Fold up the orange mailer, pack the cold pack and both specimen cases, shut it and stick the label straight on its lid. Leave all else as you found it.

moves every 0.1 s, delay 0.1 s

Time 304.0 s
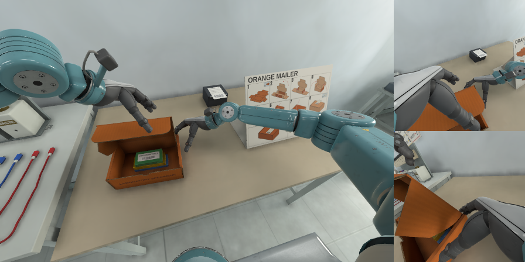C547 R484609336441557443445522580096t515488623i521606624m504606625e588564308 L469565323555583492518479404096t516513623i521394624m504393625e386532261 E486547

hold
hold
hold
R499500500498505503500 L499501502499500500500t499490501i500505501m500506500
R498500500496510506500 L499502505497500499500i500511501m500512500
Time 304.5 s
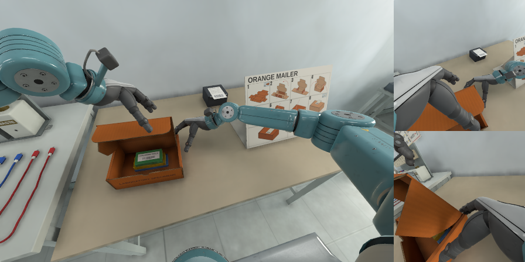C547 R483609336438555444447522582096t515488623i521606624m504606625e589565307 L469565323555583492518479404096t516510623i521396625m504395625e387532261 E486547

R497500499496512507500 L499503506497500499500t500491501m500513500
R497500499496512507500 L499503505497500499500t500494500m500506500
R497501498497512507500 L499503505497500500500t500494501i500502501
R497502497497511506500 L499503505497500500500t500483501i500510501m500504500
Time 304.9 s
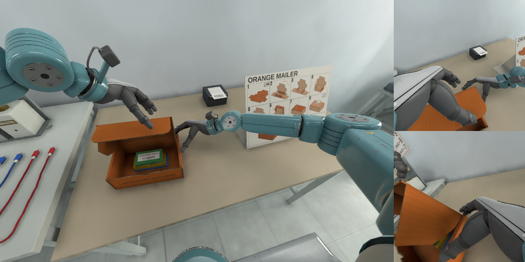C547 R482608336424545454460522589096t515488623i521606624m504606625e592565306 L468567325556582488518474405079t515499624i521405625m504406625e388532263 E486547

R497501496498510506500 L499503505497500499500t500499500i500503500m500502500
R497500495498510505500 L499503505497500499500
R497500496498510505500 L499504504
R498501498498510505500 L499504503499500500500
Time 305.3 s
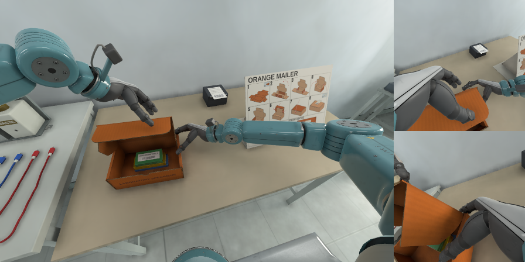C547 R480608334414538465471522593096t515488623i521606624m504606625e594572301 L468568327557581485517470406074t515497624i521409626m504408625e389533264 E486547

R497502497499510505500 L499505503i500499500
R497502497499509504500 L500505503t500501500
R499501498499506503500 L500507504
L499509504
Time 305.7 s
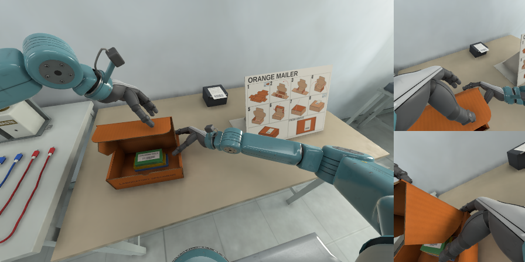C547 R479609334409532475482523596096t515488623i521606624m504606625e594584293 L468570329557581484517469406075t515498624i521408626m504408625e389535265 E486547

L500511500
L501513495
L501514490
L502514488
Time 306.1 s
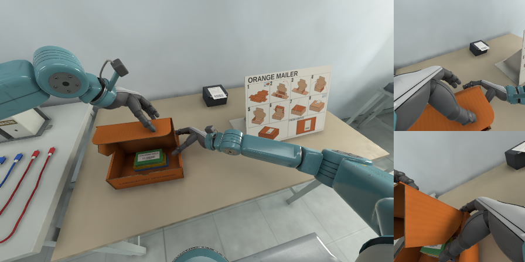C547 R479609334408532475482523596096t515488623i521606624m504606625e594585293 L468576327557581484517470406076t515499624i521408626m504408625e388537264 E486547

L502512491502500501500
L501509496504500501500
L500507499504500501500
L500507501504501500500
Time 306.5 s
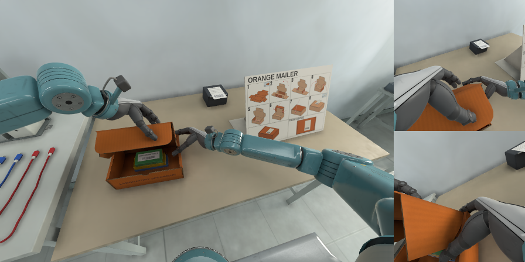C547 R479609334408532475482522596096t515488623i521606624m504606625e594585293 L468580325556582488518474405076t516499624i521408626m504408625e387539263 E486547

L499510503500500500500
L499512504495500499500
L500509504495500499500t498499500
hold
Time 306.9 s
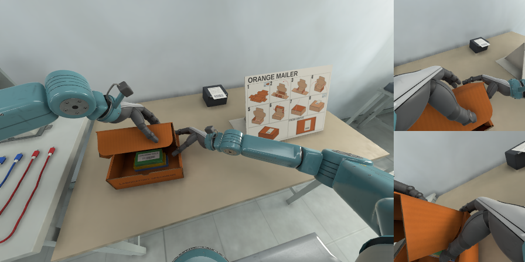C547 R479609334408532475482522596096t514488623i521606624m504606625e594585293 L468584326557581485517470406077t516500624i521408626m504408625e388541263 E486547

Rt502500500
Lt498498500
hold
R500499500501498497500 L499502501t498497501
R500499501501495495500 L499503502500500500500
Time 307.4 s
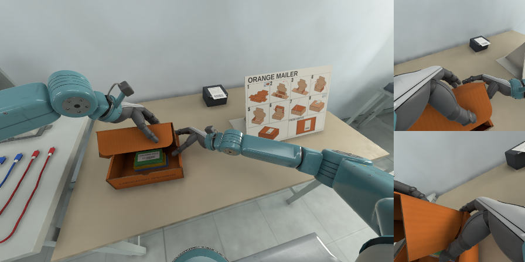C547 R479609334409532475482522596096t515488623i521606624m504606625e594584294 L468584326557581484517470406077t515500624i521408626m504408625e388542264 E486547

R501499502501493494500 L499504502e501498501
R502499502501492493500 L499504502t498497500
R502498502502491492500 L499503502500500500500
R502499502502491492500 L499504502t498496500
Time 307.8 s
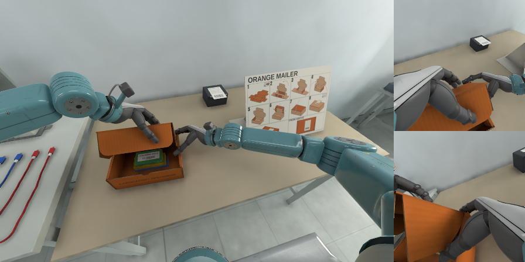C547 R479608334415541466474522594096t516488623i521606624m504606625e593573301 L468585327557581484517469406077t516500625i521408626m504408625e388541264 E486547

R502499503502490493500t499500500e495468518 L499504502
R503499504502490493500 L499503502
R503499504502491494500 L499503501
R502500503502491495500 L500503500t497496500
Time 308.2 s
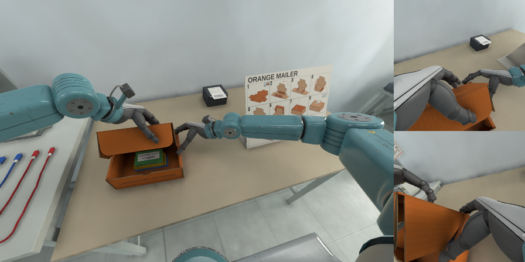C547 R481608335425551457463522590096t515488623i521606624m504606625e591562307 L468586327557580484517469406077t516500625i521408626m504408625e388542264 E486547

R502500503502490496500 L500503499t497495500
R502499503502490497500 L500504499
R503501503501490498500 L500507495502500501500
R503501503501490499500 L501511491505500501500
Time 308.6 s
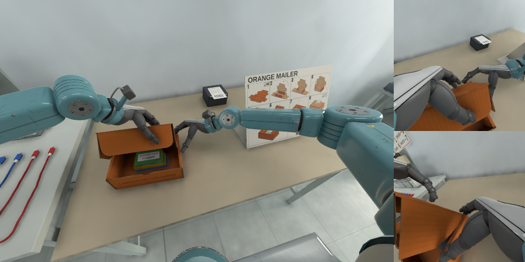C547 R482608336435556448451522585096t515488623i521606624m504606625e589562308 L468587327557581484517469406076t515499624i521408626m504408625e388542264 E486547

R501501502500493500500 L502514488510500502500
L502515487515500503500
L502515486518500503500m499501501
L502515487518500503500
